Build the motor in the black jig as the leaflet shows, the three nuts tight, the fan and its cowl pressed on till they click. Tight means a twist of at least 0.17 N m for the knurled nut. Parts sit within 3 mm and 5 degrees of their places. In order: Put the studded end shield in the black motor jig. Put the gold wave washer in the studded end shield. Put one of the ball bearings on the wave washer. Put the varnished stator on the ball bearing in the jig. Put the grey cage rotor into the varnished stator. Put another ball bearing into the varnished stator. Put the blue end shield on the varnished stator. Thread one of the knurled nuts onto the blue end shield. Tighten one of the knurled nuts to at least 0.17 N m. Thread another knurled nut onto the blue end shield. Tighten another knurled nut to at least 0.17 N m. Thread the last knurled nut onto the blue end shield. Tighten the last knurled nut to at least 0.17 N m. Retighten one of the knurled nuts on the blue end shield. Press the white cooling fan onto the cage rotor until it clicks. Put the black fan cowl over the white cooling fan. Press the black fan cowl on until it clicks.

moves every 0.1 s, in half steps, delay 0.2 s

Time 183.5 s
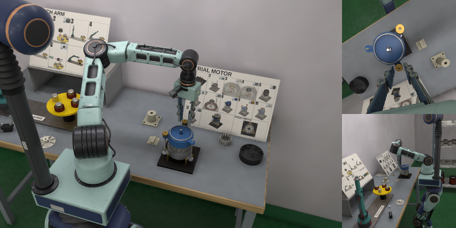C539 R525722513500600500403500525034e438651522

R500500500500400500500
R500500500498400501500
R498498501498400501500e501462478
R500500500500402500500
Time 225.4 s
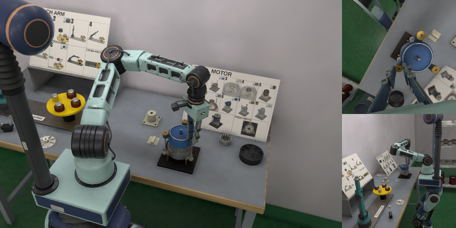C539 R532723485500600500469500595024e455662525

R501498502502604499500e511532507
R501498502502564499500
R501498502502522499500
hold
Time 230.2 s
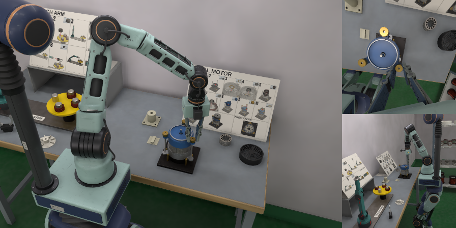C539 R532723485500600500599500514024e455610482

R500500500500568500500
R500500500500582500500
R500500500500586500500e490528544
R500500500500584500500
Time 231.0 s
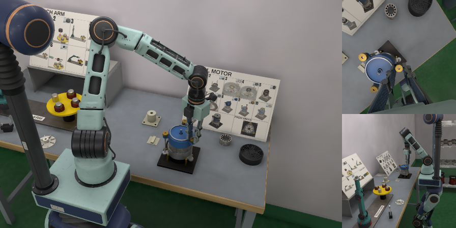C539 R532723485500600500564500423024e452619496

R500500500502558499500
R500500500502560499500
R500500500500556500500e497528529
R498500501500534500500
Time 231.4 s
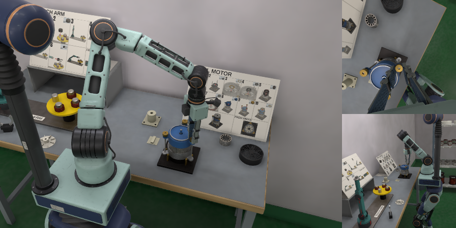C539 R532723485500600500525500403024e451624502

hold
R498500501500504500500
hold
hold
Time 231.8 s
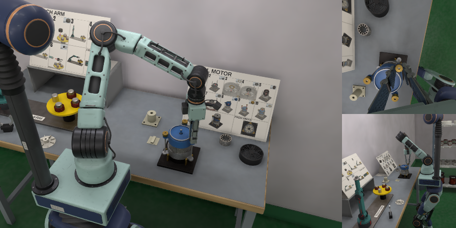C539 R532723485501600500510500400024e450626504

R500500500501502502512
hold
hold
hold
R500496500
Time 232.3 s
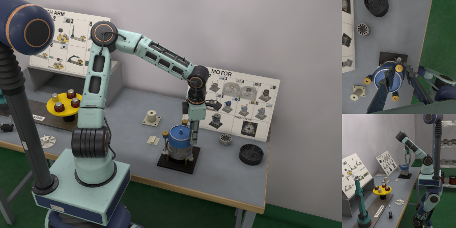C539 R532723485500600500509500400036e451626504

R497478499500498500500
R490458501500494500500
R467446510500488500500e453480483
R443442518500484500500e427480481
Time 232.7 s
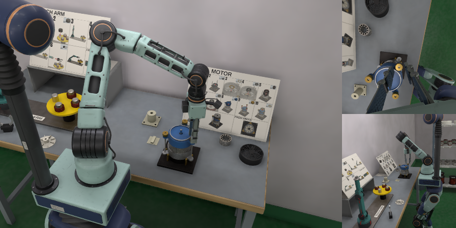C539 R531718485500600500511500401036e449624503

R418456527500482500500
R409478530498482501500
R412502527499482503500
R426522524499484503500e431508491
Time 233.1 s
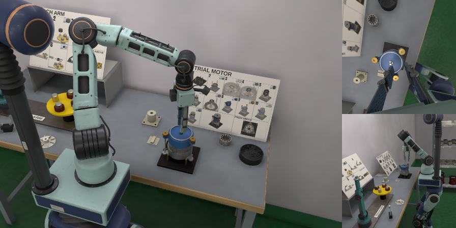C539 R516709490501600500524500403036e430621498

R454538514501488502500e462512501
R479542507501492502500e491506503
R492530503
R498514501
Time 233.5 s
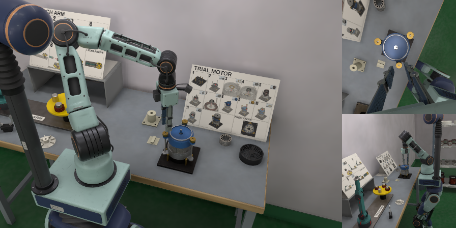C539 R504716494500600500533500406036e420623497

R498506501
hold
R500500500
hold
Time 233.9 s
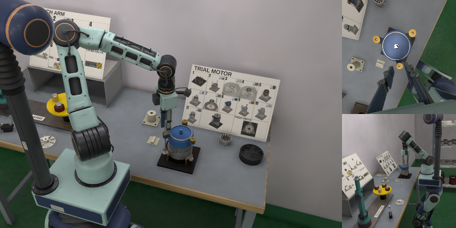C539 R504718494500600500533500406036e420623497

hold
R499510498
R501522497
R501524497
R500520500
R500512500
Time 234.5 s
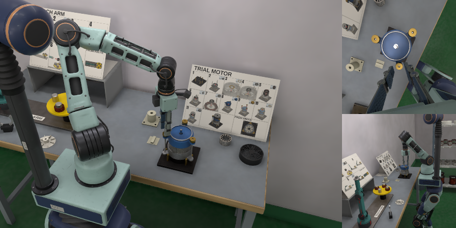C539 R504721493500600500533500406036e422623498

hold
hold
R498500501500498500477
hold
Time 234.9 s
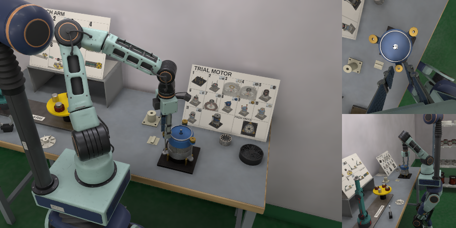C539 R504723493500600500533500406036e422623498

hold
hold
hold
hold
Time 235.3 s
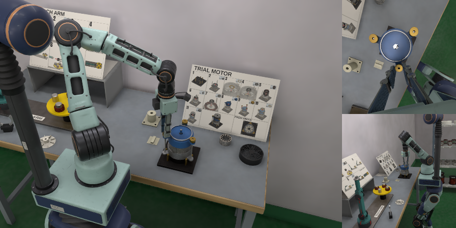C539 R504723493500600500534500406024e422623498

R500500500500506500500
R500500500500534500500
R500500500500562500500e490538538
R500500500500574500500
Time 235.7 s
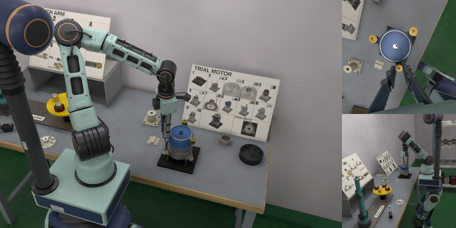C539 R504723493500600500524500403024e422624499

R500500500500572500500
R500500500500570500500
R500500500500572500500e495542534
R500500500500570500500
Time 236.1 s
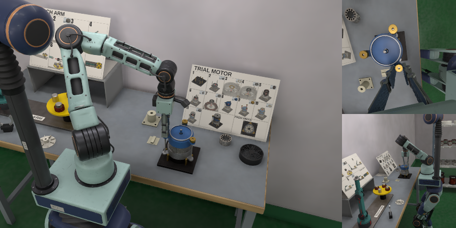C539 R504723493500600500471500404024e420633507

R500500500500570500500
R502500499500572500500e499542528
R502498499500568500500
R500500500500542500500
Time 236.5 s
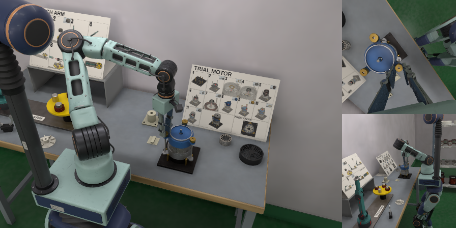C539 R504723493500600500427500432024e420641513

R500500500
hold
hold
R500500500500520500500
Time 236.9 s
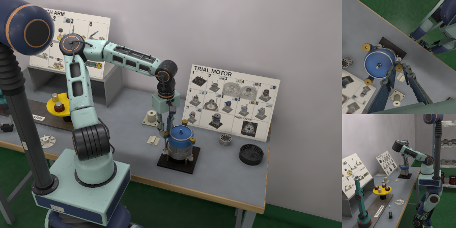C539 R504723493500600500416500446024e420644515

R500500500500536500500
R500500500500528500500e502518512
hold
hold
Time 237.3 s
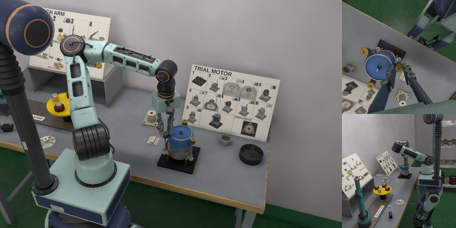C539 R504723493500600500408500462024e420647517

hold
R500500500500518500500
R500500500500534500500
R500500500500528500500
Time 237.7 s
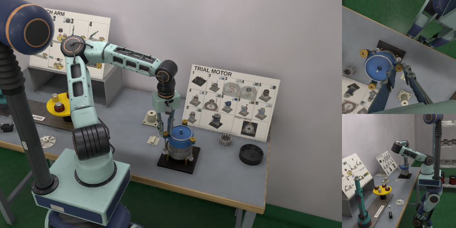C539 R504723493500600500406500466024e420648517

hold
hold
R500500500500504500510
hold
